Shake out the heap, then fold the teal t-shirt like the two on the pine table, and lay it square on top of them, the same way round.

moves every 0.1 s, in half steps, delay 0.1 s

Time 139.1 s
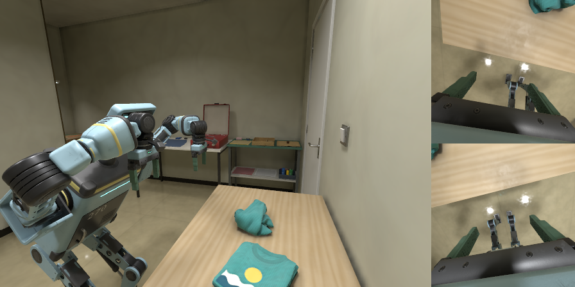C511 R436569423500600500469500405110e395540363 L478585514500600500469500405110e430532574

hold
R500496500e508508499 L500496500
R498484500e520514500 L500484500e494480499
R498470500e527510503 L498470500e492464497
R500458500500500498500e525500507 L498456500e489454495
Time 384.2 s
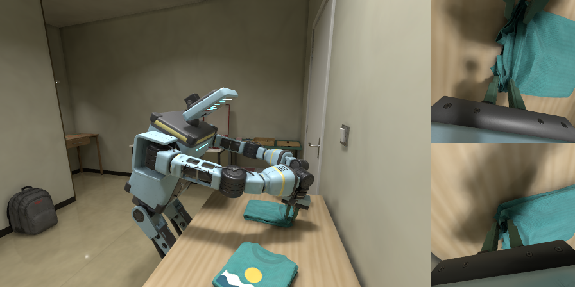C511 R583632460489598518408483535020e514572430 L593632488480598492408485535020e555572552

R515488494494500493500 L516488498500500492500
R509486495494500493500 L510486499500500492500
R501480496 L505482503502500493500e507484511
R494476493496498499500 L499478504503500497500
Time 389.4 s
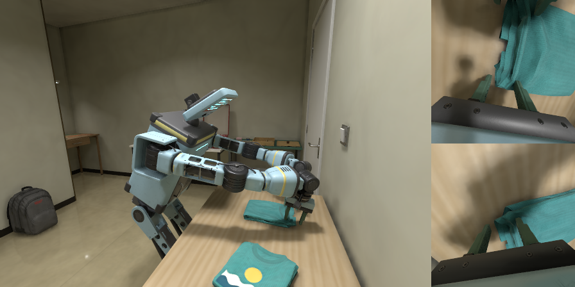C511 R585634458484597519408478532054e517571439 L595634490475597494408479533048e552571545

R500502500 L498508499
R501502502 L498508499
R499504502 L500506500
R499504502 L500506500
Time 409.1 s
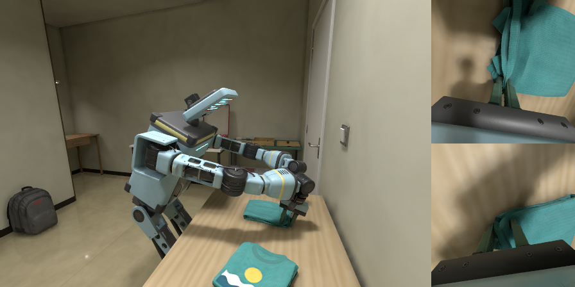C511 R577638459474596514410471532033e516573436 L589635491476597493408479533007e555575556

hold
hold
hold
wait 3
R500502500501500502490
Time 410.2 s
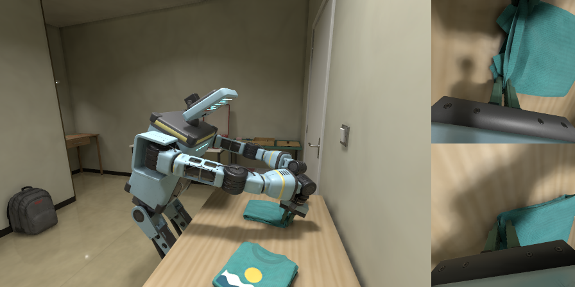C511 R575639459468593516412465532013e517573440 L589634491476597493408479533007e555575556

hold
hold
R500502500500500500503
hold
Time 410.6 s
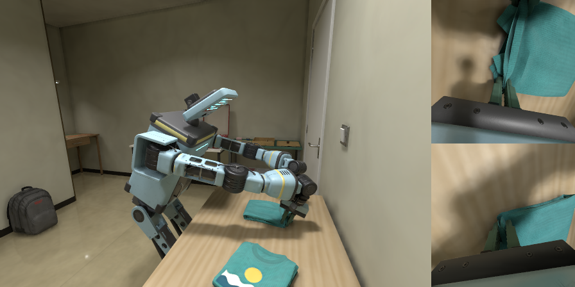C511 R575638460468593516412464531014e518573442 L589634491476597493408479533007e555575556

hold
R500502500500500500497
R500502500500500500492
hold
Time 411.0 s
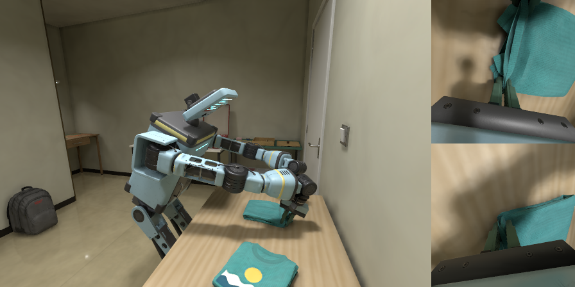C511 R575639460467593516412464531008e517573442 L589634491476597493408479533007e555575556

R502502499499500498508
hold
R499502498500500500493
R498504499500500500492
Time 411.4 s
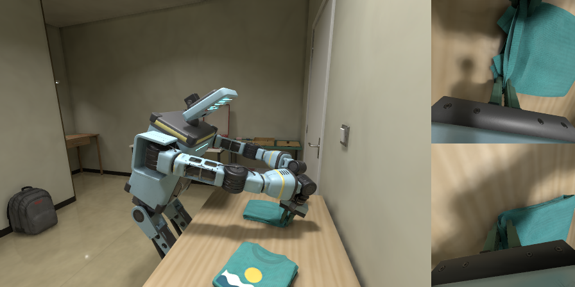C511 R575638460468593516412464531015e517573441 L589634491476597493408479533007e555575556

R494502502500500500495
hold
hold
hold
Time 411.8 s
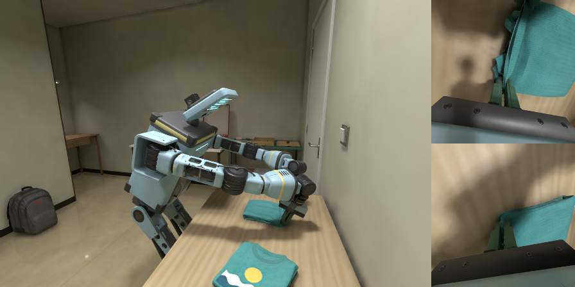C511 R574639460468593516412464531006e517574439 L589634491476597493408479533007e555575556

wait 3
R500498500499500498500 L500496500
R498492501499500496500 L500492500502500499500
R498482501500500494500 L498484501501500498500
R498472501500500492500 L496480501501500498500
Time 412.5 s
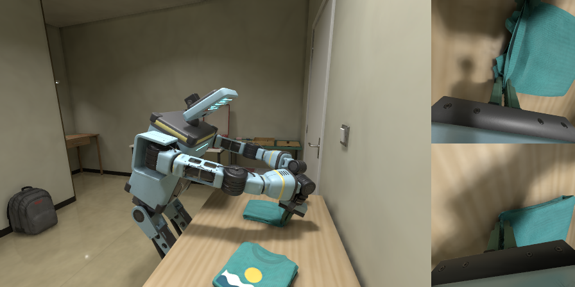C511 R574638460469594515412465532006e516574437 L589634491476597493408479533007e555575556

R498466501499502490500 L497476503501500498500
R499466502499502490500 L496474501501500498500
R496468501498500492500 L496474501501500498500
R494470502498500492500 L494474502501500498500
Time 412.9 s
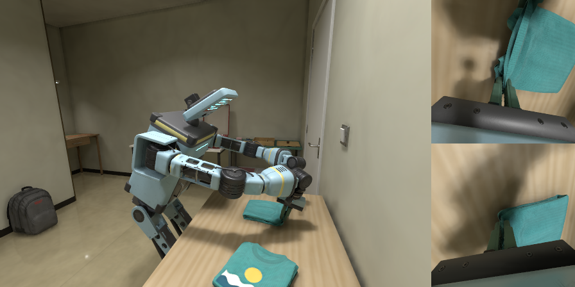C511 R574631460476596515410472533006e514572428 L588629491478597494408481533007e556573558

R494470502499500490500 L494472502501500496500
R494468502499500490500 L494470502500502494500
R492470502499500490500 L492472502e505482519
R491472505497500490500 L491474505499500496500
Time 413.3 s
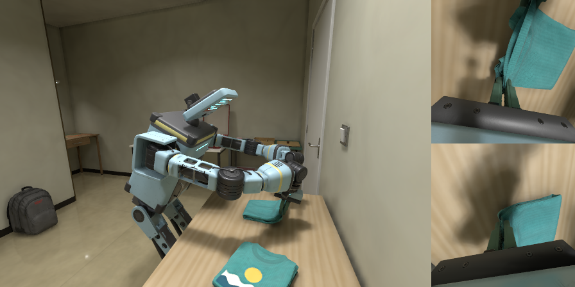C511 R572624460482597514408479533006e511570421 L587622492481598495407484533007e557570561

R492478502498500494500 L495480504
R496486501499500496500 L496486501499500498500
R498494501
hold
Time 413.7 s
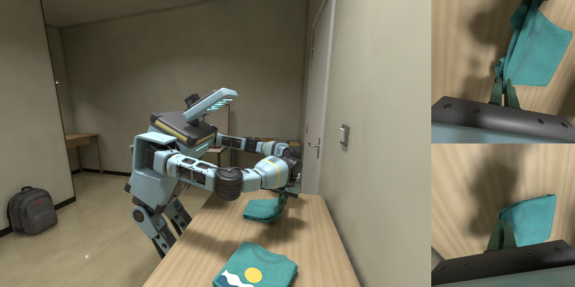C511 R571620461488598513407484533006e509568417 L586618492483598494407486533007e559568564

L500500500
hold
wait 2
R500498500 L500498500
R498494501 L498494501
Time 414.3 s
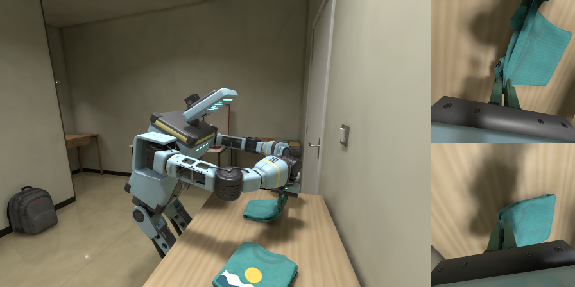C511 R571619461488598513407484533006e509568417 L586618492483598494407486533007e559568564

R496488501501502498500 L496488501499500498500
R494484502 L493482504
R492478502499500498500 L491476505499502498500
R488472503499500496500 L488472503499502498500
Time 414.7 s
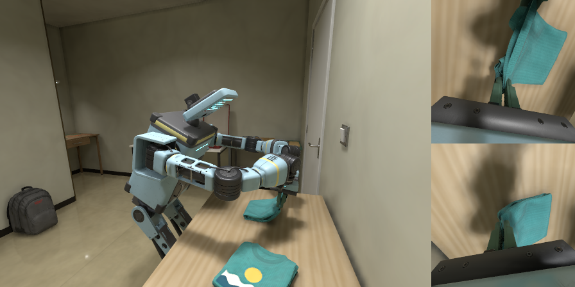C511 R570616461489599513407485534006e509567416 L584615493484599494407487533007e559567565

R485466504 L483466505499500496500
R481462505501500496500 L479460508499500496500
R477460508500502494500 L477458508499502496500
R475460509500502494500 L475460509499502496500
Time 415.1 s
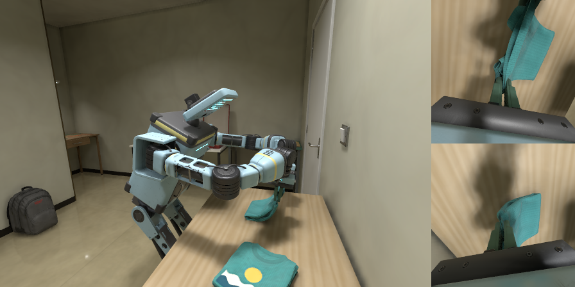C511 R567609462493599513407489534006e507565413 L581607494487599493407490534007e560564569

R473460507499500496500 L472460510499500496500
R472462510499500496500 L468462511499500496500
R468464511499500496500 L466464512499500496500
R465466510499500496500 L463466510e502480516
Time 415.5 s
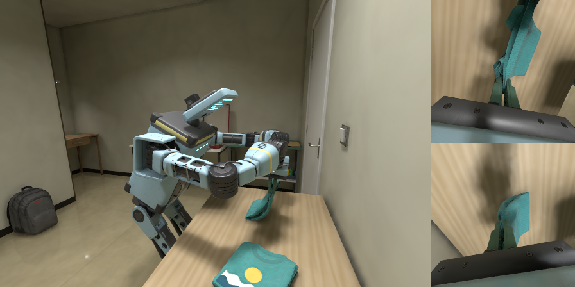C511 R561600465497599513407493535006e505562409 L574598496490599492406494535007e560561573

R464468512499500496500 L462466513499500496500
R462470513499500496500 L462468513499500496500
R462470513499500496500 L460468513499500496500
R462470513e490474486 L460468513
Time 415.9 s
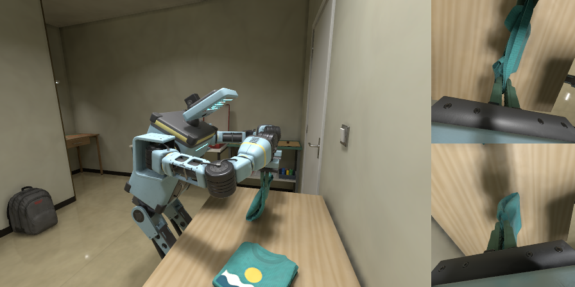C511 R553593467500599512406496535006e503559405 L566591499493599492406497535007e561558577

R458472514498500499500e490464486 L456472514499500498500e500474516
R458474514497500497500e490470488 L454474515499500496500e500462521
R460474513499500496500e491480490 L458472514e498468517
R466470512 L464468512499500498500
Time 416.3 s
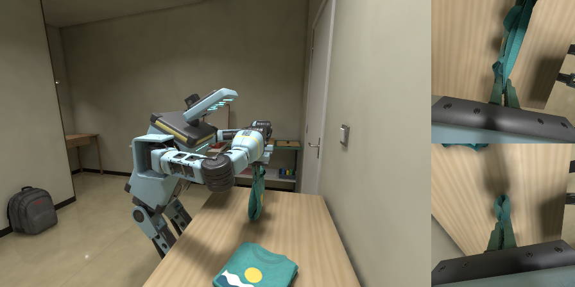C511 R544587470503599510406499535006e501553403 L556585502496599491406500535006e561553581

R475466509 L474464509
R481462507 L479460508
R485458506e496462499 L483458505e497460503
R488456503e491450498 L487458504e495450505
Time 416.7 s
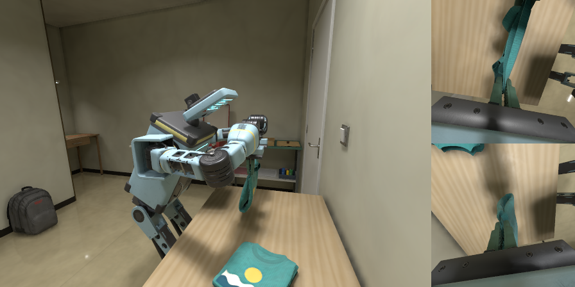C511 R538580472503599510406499535006e500549402 L551577504497599490406500534006e561548582

R490458503499500498500e494458500 L490458503e494462502
R494464502e497474503 L492464502e498474501
R496470501e498478501 L496470501e498476499
R498478501e496476501 L500476500e494476502
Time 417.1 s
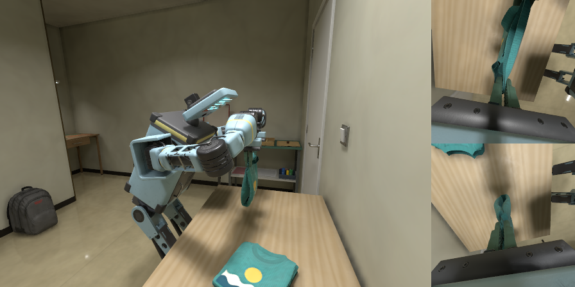C511 R537571472504599510406500535006e499540402 L549569505497599490406500534006e559539583

R500484500e494474502 L500484500e495476504
R500490500e494480500 L500490500e495478504
R500494500e496488499
hold
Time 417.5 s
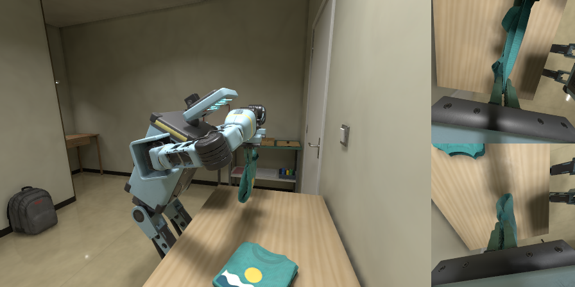C511 R537568472504599510406500535006e498535402 L549565505497599491406500534006e558534583

hold
hold
hold
hold
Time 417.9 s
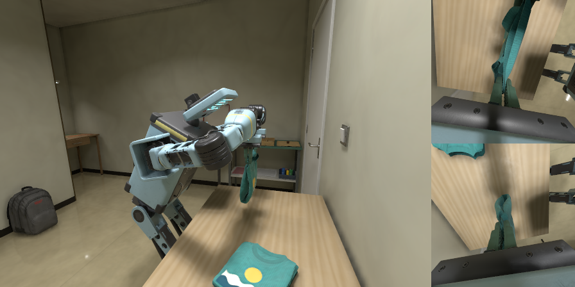C511 R536568472504599510406500535006e497535402 L549565505497599491406500534006e558534583

hold
hold
hold
hold
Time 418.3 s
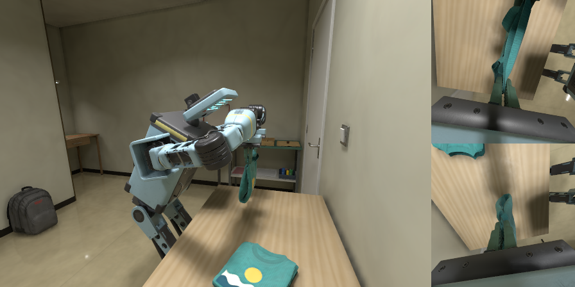C511 R536568472504599510406500535006e497535402 L549565505497599491406500534006e558534583

hold
hold
hold
B500498500
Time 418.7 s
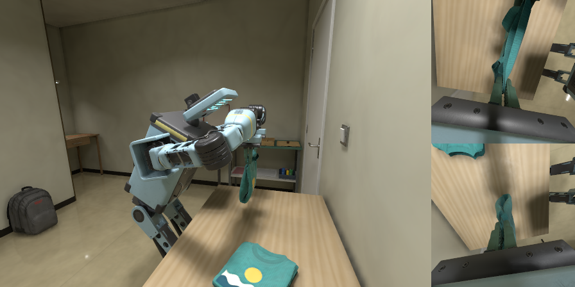C511 R536568472504599510406500535006e497535402 L549565505497599491406500534006e558534583

B500494500
B500490500
B500487500
B500484500
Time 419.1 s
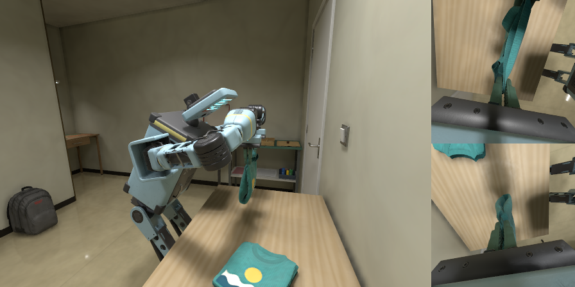C511 R536568470504599510406500535006e497535400 L548565502497599490406500534006e558534581

B500481500
B500478501
B500475501
B500472500
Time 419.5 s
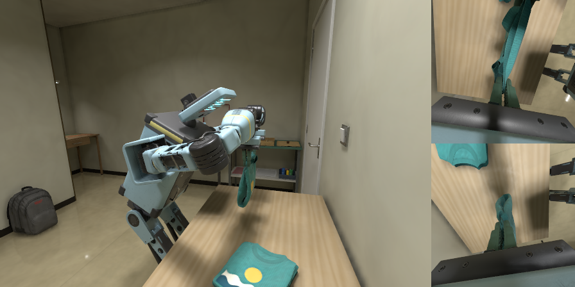C511 R533568461504599510406500535006e494535393 L545565494497599490406500534006e555534574

B500470500
B500468500
B500466501
B500464501
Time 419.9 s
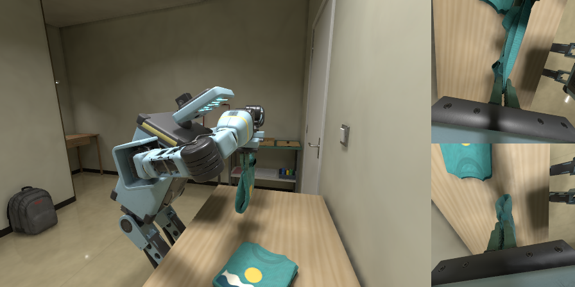C511 R529568449504599510406500535006e490535380 L541565481497599490406500534006e551534561

B500463500
B500462500
B500461500
B500461501
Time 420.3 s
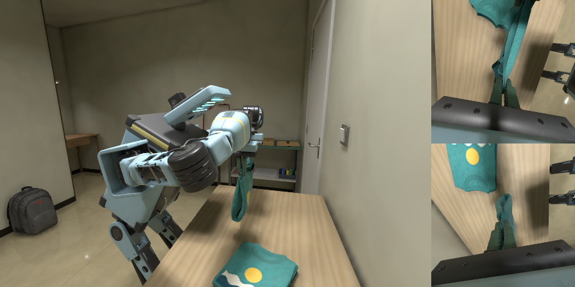C511 R524568433504599510406500535006e485535365 L536565465497599491406500534006e546534546

B500461501
B500462501
B500463500
B500463500
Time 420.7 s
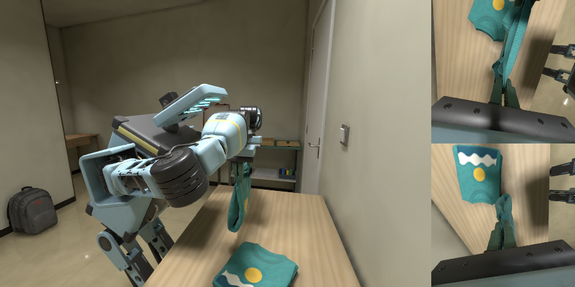C511 R519568417504599510406500534006e480535349 L531565449497600491406500534006e540534530

B500464500
B500466501
B500468500
B500470500
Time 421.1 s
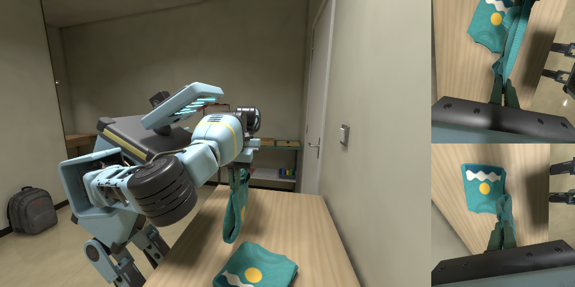C511 R514568402504599510406500534006e476535334 L526565435497600491406500534006e535534516

B500473500
B500476501
B500478501
B500481500
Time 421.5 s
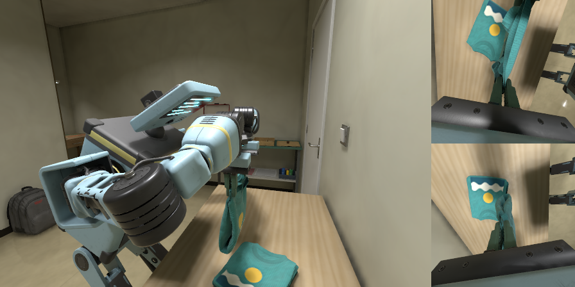C511 R510568392504599510406500534006e472535323 L522565424497600491406500534006e532534504

B500484500
B500488500
B500491500
B500495500
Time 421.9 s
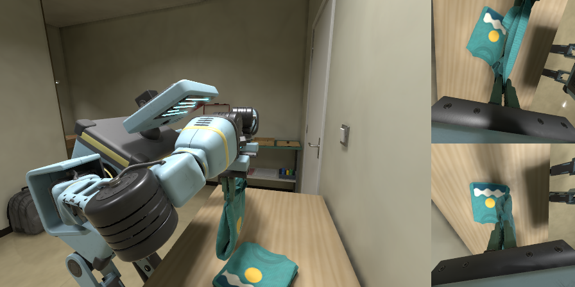C511 R508568385504599510406500534006e470535316 L520565418497600491406500534006e529534497

hold
hold
hold
hold
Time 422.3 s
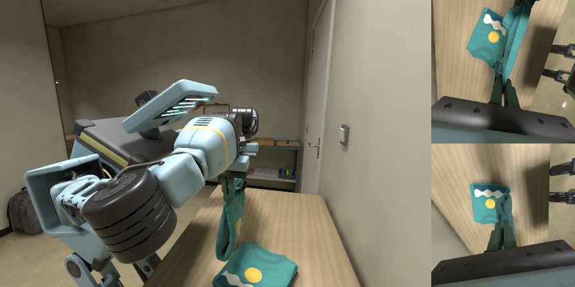C511 R508568385504599510406500534006e470535315 L520565417497599491406500534006e529534496

hold
hold
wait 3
R498500499500502500500 L501500498500502500500
R496500499500506500500 L503500495499506498500
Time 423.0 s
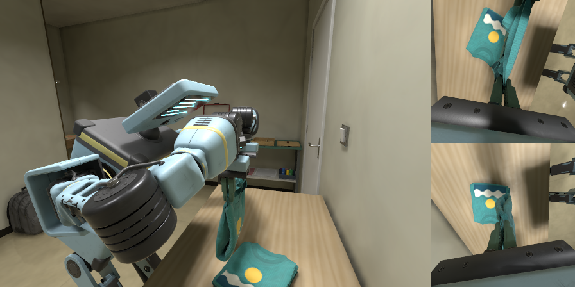C511 R508568385504599510406500534006e470535315 L520565417497599491406500534006e529534496

R496498499499508498500 L505498495499508498500
R494498500499508498500 L504498493498508499500
R491498498499510498500 L506498490498510499500
R489498497500514500500 L507498488497514497500
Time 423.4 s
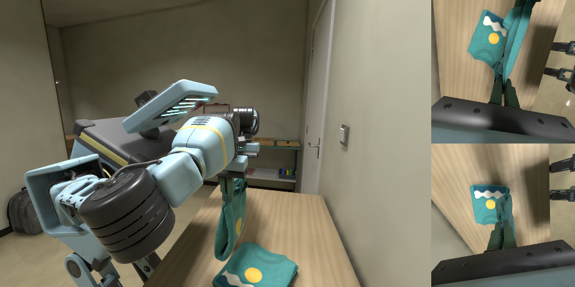C511 R507568385505599510408501539006e469535314 L521565416497599490408501538006e529534495

R489496497500518500500 L508496485497516497500
R489496497499520498500 L510496483497520495500
R487496497499522498500 L510498483497522495500
R484496496499524498500 L511498480495524495500
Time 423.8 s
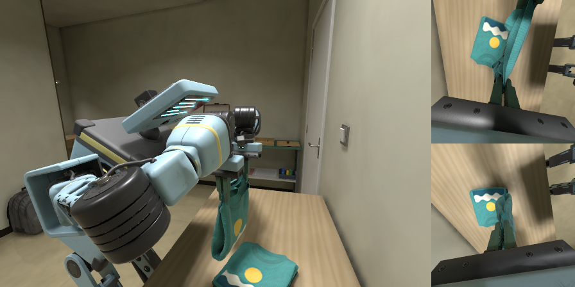C511 R505567384507599509413501550006e467533313 L523565413498599488413504549006e529535493

R484498496499526498500 L512496476495526495500
R486498495499528498500 L512496474497526495500
R486496495498528499500 L512498474497526495500
R487496497498528499500 L509498473494528493500
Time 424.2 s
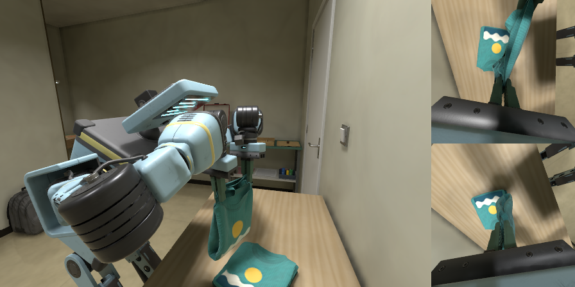C511 R501566383510599507425503566006e465532311 L525564408499599485424509565006e530536489

R487496497499528496500 L509496473494528493500
R489496497499528496500 L509496473494528493500e499500482
R491498496499528498500 L509498471495528495500e498496484
R493498496499528498500 L509498473495528495500e499502482
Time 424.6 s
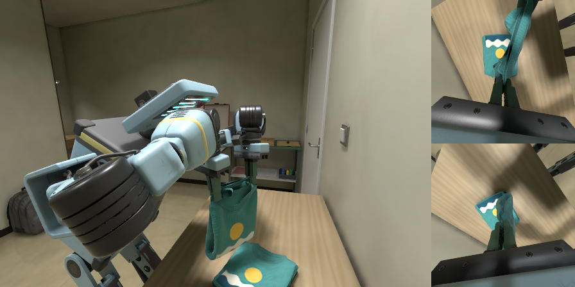C511 R499566383513599503440505580006e463529311 L527563402500598482440515579006e530536485

R493498496499528498500 L509498473494528493500e499504482
R495498497499528498500 L507498471494528493500
R496500499499528498500 L507500471497526495500
R498498499498528499500 L506500469497526495500
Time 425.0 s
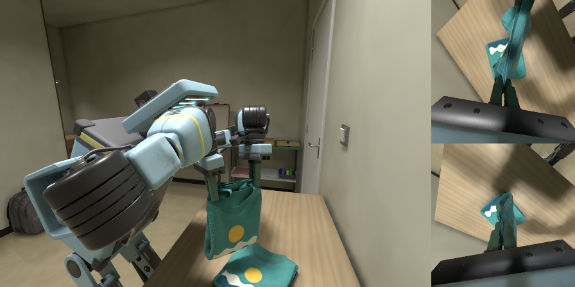C511 R497565382514599500458506591006e462527311 L529563396500598478459520589006e529537481

R499498498498528499500e498482507 L504500470495528495500
R501500498498528499500 L502500470493528498500
R499500498496528499500 L502500470494528500500
R501500498494528500500 L502500468494528500500
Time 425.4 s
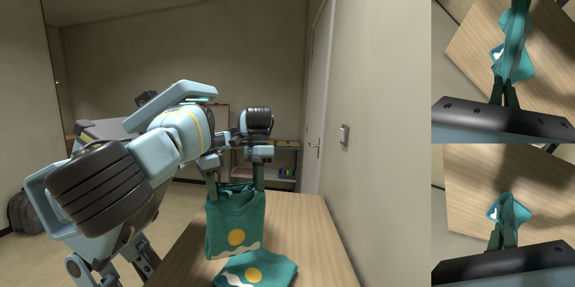C511 R497565381515599495479508597005e462524312 L530563389497597475479524595006e529538475

R501500498496528499500 L501498467494528500500
R501500498496530499500 L501498467496528499500
R501500496496530499500 L501500465496528499500
R501500498496528499500 L499502465494528500500
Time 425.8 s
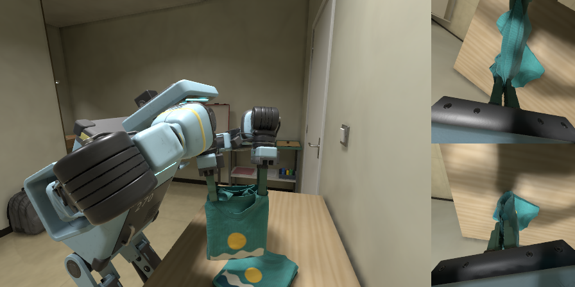C511 R497565381513598488500512599005e463521315 L530563382492596472499528596006e528539469

R503500497496528499500 L499502465494528500500
R503500497494528500500 L499500465494528500500
R503500497494528500500 L499500465496528499500
R504500499496528499500 L499502465496528499500
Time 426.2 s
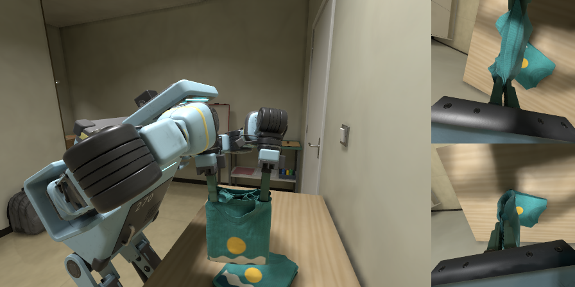C511 R498565380511598482521515596005e465519318 L530563374485595471520532593006e525541461

R505502497498528499500 L497502466494526500500e484492465
R505502497496526499500e503488512 L498502468494524500500
R506500498496522499500 L498500469496522499500
R506500498496520499500 L497500472496520499490
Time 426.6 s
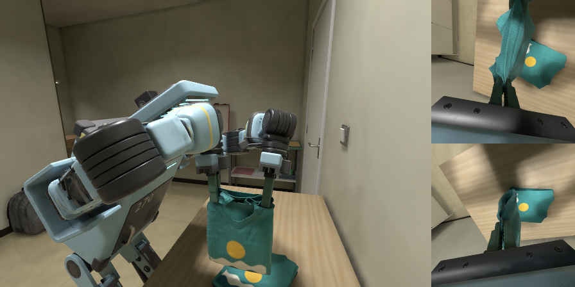C511 R499566380507597477540518590005e466517320 L530564367479594471538535586006e522539453

R506502498498518501500 L498502476498518499500
R506500498498516501500 L499500480498516499500
R504500499498514501500 L498500484498512499500
R504500499498510499500 L496502486498510499500
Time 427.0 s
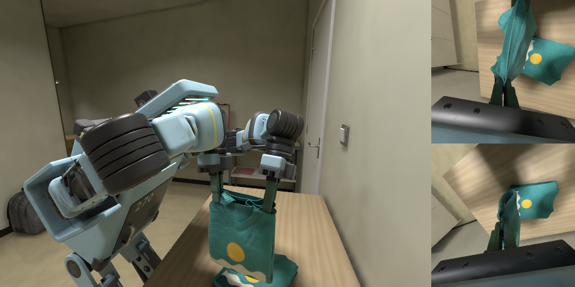C511 R500566379503597474552520583005e467515322 L529564362476593472549536579005e517538445

R504500499499508498500 L497500488498508501500
R502500499500506500500 L500500492498506501500
L501500496
L499500498499502498500
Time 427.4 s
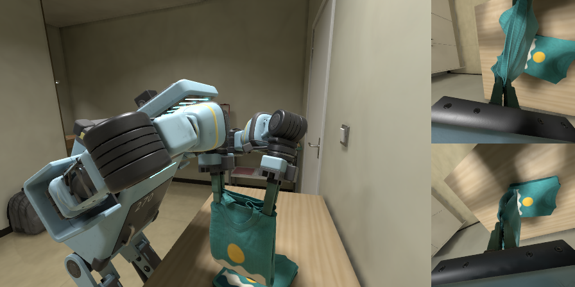C511 R501566379502596473557521579005e467515323 L529564359474593473554538575005e515538442

L500500500
hold
hold
hold
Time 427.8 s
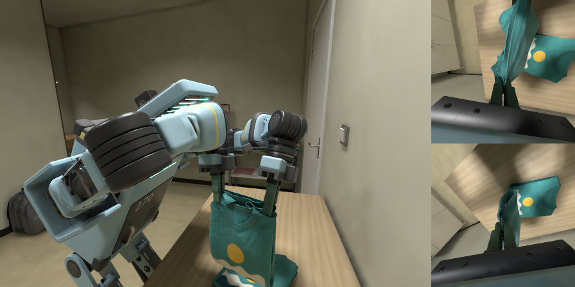C511 R501566379502596473557521579005e467515323 L529564359474593473555537575005e515538442

hold
R500500500 L502500499
hold
R500500500500502500500
L500498500
hold
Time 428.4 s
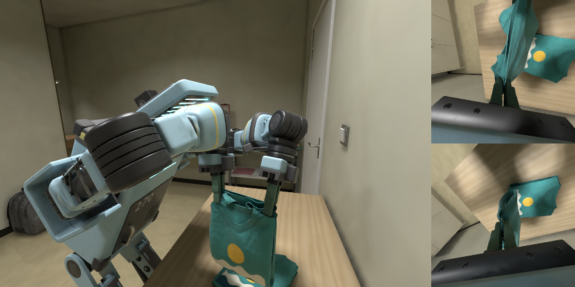C511 R501566379502596473558521579005e467515323 L529564359474593473555537575005e514538441

hold
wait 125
L499500498
R499500498 L499500496499502502500
R499502496498502501500 L497502495
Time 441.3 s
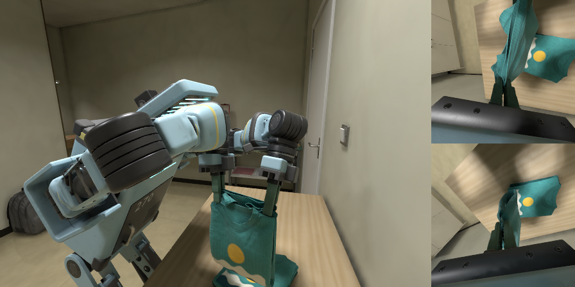C511 R501566379502596473558521579005e467515323 L529564359474593472555538575005e514538441

R498504494 L497504495498502501500
R497504495496502501500 L496504493496502501500
R496506493497502503500 L493504489495502503500
R495508491497502503500 L493506489493504504500
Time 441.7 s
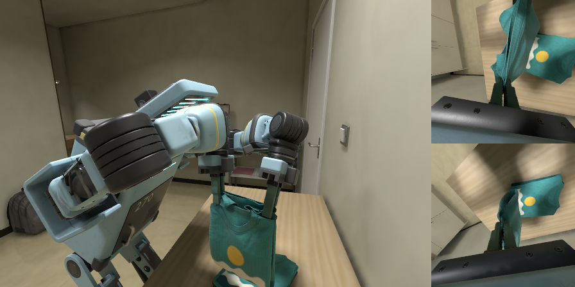C511 R500567378501596471558523578005e467515323 L528565357472591471555540573005e514538440

R497508490497504503500 L493510489493504504500
R498508492496504501500 L493510489495502503500
R497510495496504501500 L495510491495502503500
R497514495 L494512491495504503500
